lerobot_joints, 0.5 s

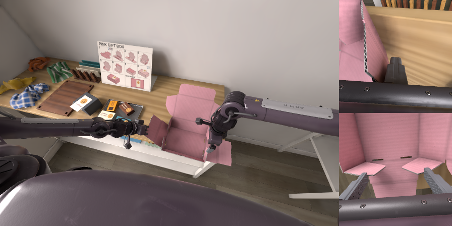R joints 86 38 -108 109 -71 -11 73, 412 -137 952, 3 0 -100, 100 -6 3, 109. L joints 62 75 -111 116 -2 -8 -82, 429 186 922, 49 -53 -69, 31 85 -43, 0. Torso joints 852. Base. Head 12 55. Camera 124 17 1552, 56 12 -82, 21 -98 0
{"right_j1.pos": 86.2, "right_j2.pos": 37.8, "right_j3.pos": -108.4, "right_j4.pos": 108.8, "right_j5.pos": -70.7, "right_j6.pos": -11.1, "right_j7.pos": 73.1, "right_grip.pos": 99, "left_j1.pos": 61.7, "left_j2.pos": 74.9, "left_j3.pos": -110.9, "left_j4.pos": 116.0, "left_j5.pos": -2.4, "left_j6.pos": -7.9, "left_j7.pos": -82.3, "left_grip.pos": 0, "t1.pos": 851.6, "forward.pos": 0.0, "left.pos": 0.0, "turn_left.pos": 0.0, "pan.pos": 12.0, "tilt.pos": 54.9}

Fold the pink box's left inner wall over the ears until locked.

{"right_j1.pos": 85.4, "right_j2.pos": 37.5, "right_j3.pos": -109.0, "right_j4.pos": 109.1, "right_j5.pos": -70.1, "right_j6.pos": -13.0, "right_j7.pos": 73.6, "right_grip.pos": 66, "left_j1.pos": 61.7, "left_j2.pos": 74.9, "left_j3.pos": -110.9, "left_j4.pos": 116.1, "left_j5.pos": -2.6, "left_j6.pos": -7.9, "left_j7.pos": -82.2, "left_grip.pos": 0, "t1.pos": 851.1, "forward.pos": 0.0, "left.pos": 0.1, "turn_left.pos": 0.0, "pan.pos": 12.0, "tilt.pos": 54.9}
